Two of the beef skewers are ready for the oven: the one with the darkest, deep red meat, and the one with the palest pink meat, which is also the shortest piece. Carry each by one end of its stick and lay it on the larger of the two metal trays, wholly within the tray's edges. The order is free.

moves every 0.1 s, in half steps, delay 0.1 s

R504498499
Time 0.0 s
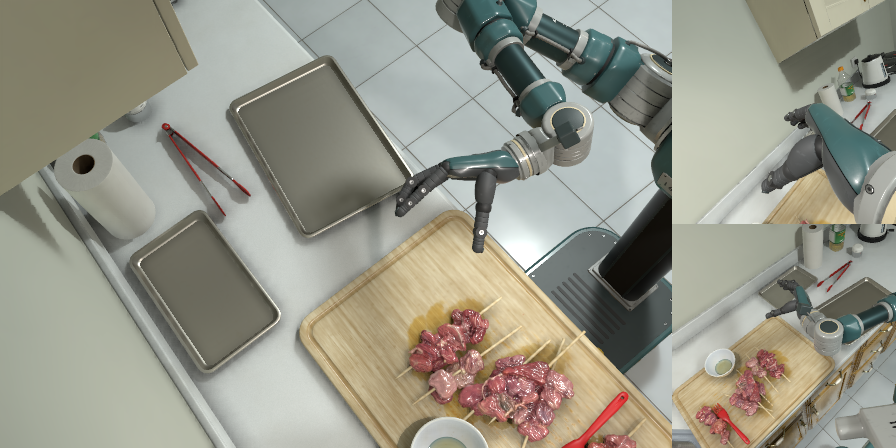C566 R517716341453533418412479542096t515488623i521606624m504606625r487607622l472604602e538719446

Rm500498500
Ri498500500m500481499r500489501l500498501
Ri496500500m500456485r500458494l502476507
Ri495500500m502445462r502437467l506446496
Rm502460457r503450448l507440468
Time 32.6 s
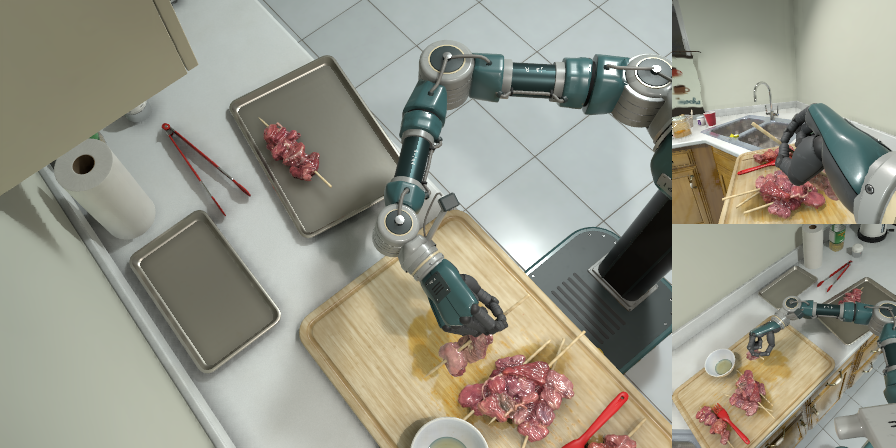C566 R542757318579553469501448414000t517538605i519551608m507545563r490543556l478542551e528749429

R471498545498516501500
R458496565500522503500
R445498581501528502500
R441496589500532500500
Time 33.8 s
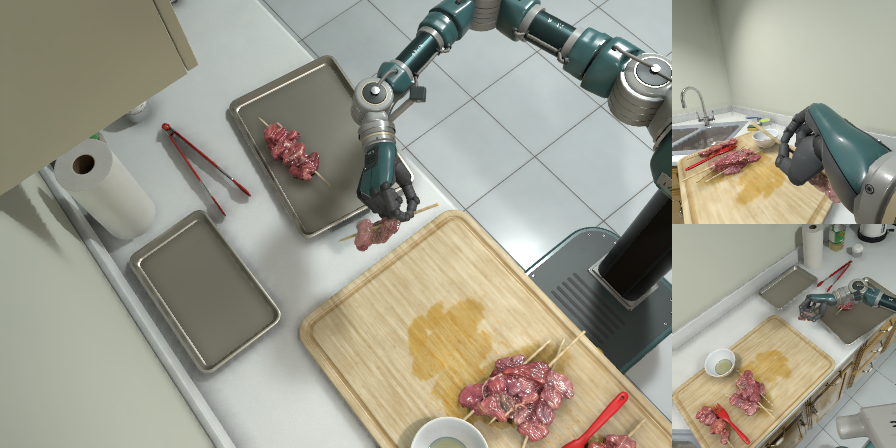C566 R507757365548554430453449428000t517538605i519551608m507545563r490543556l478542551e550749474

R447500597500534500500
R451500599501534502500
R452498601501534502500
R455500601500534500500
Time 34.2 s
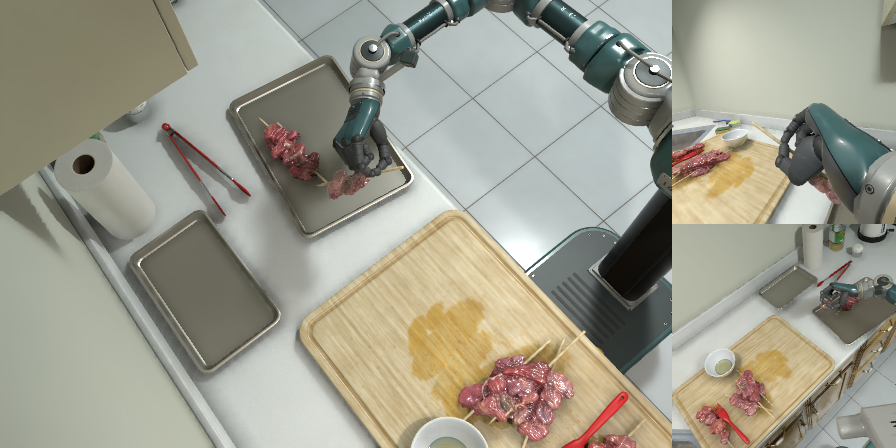C566 R494757386529554421437449442000t517538605i519551608m507545563r490543556l478542551e561749483

R457500602500534500500
R461502604501534502500
R464504604503534500500
R466508603502534499500
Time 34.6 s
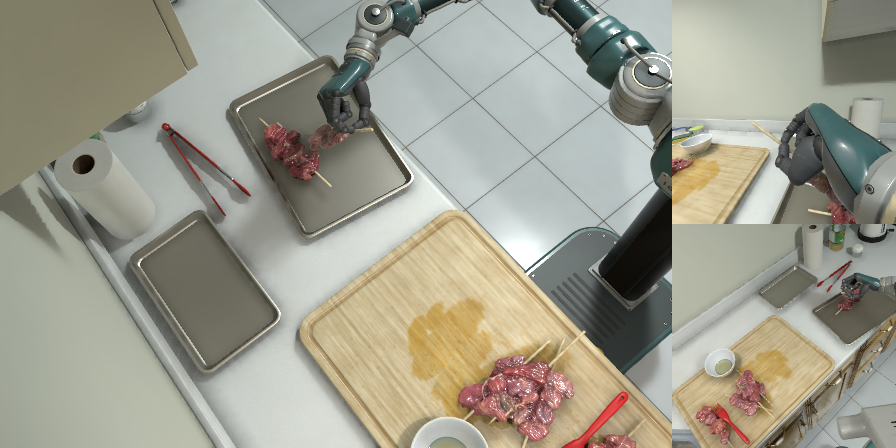C566 R483757408509554417424449459000t517538605i519551608m507545563r490543556l478542551e571747490

R467514602503534500500
R468524597504534502500
R478546575507528503500
R489570547512518503500
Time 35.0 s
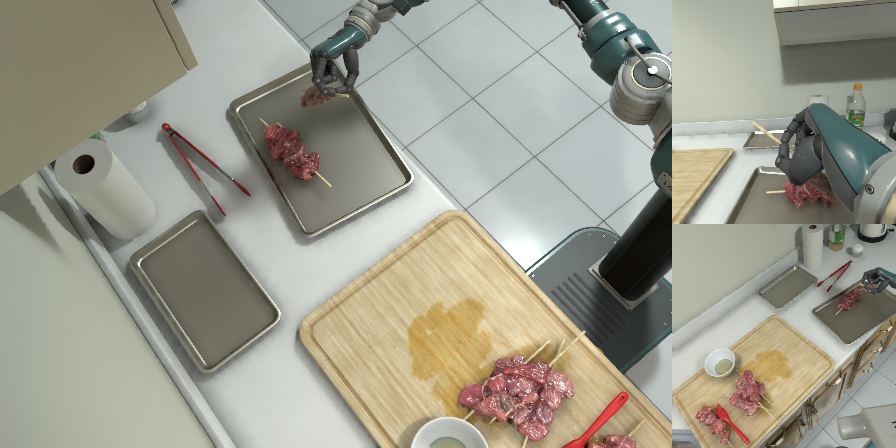C566 R474761430487556418416450479000t517538605i519551608m507545562r490543556l478542551e579746494

R504586509523506508500
R518590480531498512500
R524580465535494512500
R523568466537494513500
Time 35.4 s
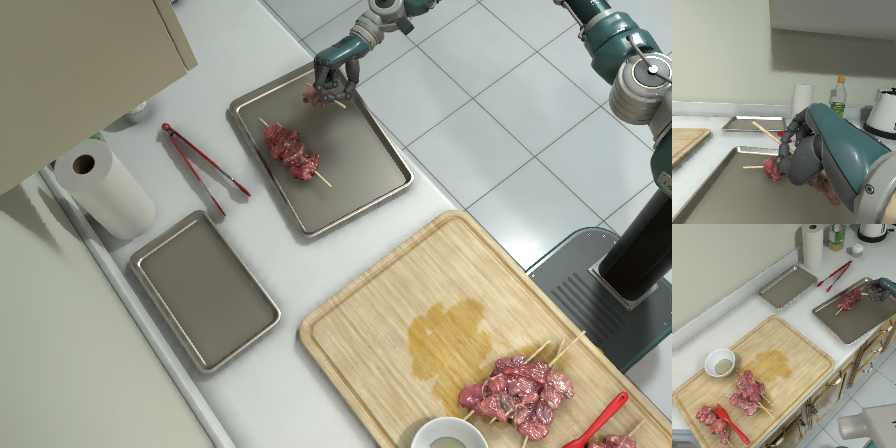C566 R474779435479566428418448477000t518538605i519551608m507545562r490543556l478542551e581747495

R522562469538494515500
R522562472539494514500
R519562474538496512500
R515562477535498512500e492512499
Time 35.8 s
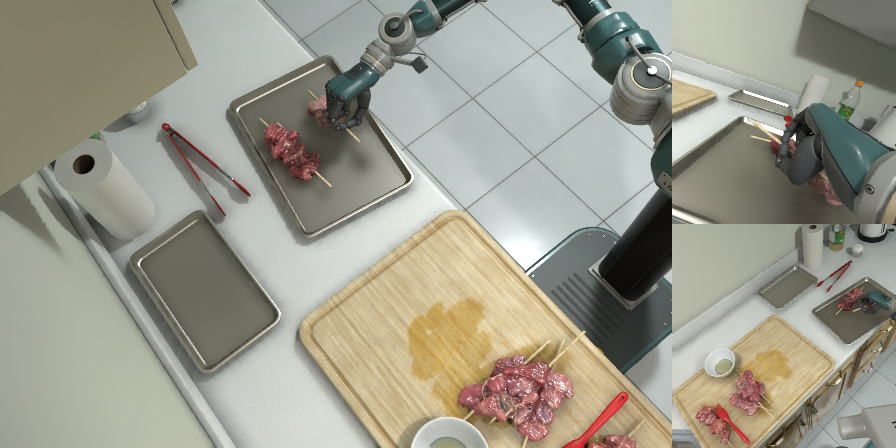C566 R478794429474581447424449459000t518538605i519551608m507545562r490543556l478542551e580746494

R513556481531498509500t504519488e492518499
R511542485525498507500e485502493
R509530489518500504500
R507520493511500505500
